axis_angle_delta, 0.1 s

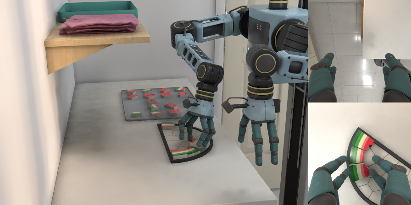R 365 146 48, 27 20 -94, 59 -80 0, 57, tips 19 -37 131, 19 36 131, -19 31 133, -19 -31 133. L 282 480 162, 0 0 -100, 0 -100 0, 112, tips 19 66 131, 19 -66 131, -19 -66 131, -19 66 131. Base. Camera 637 1388 602, -11 -94 -32, -99 12 -2

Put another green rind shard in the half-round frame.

right position: 0.0 -0.1 -0.4; gripper: 5.7; thumb: 0.0 0.0 0.0; index: 0.0 0.0 0.0; middle: 0.0 -1.7 -0.3; ring: 0.0 1.6 -0.3
left position: 0.0 0.0 0.0; rotation: 0.90 -0.43 -0.02 0.1
base: 0.0 0.0 0.0
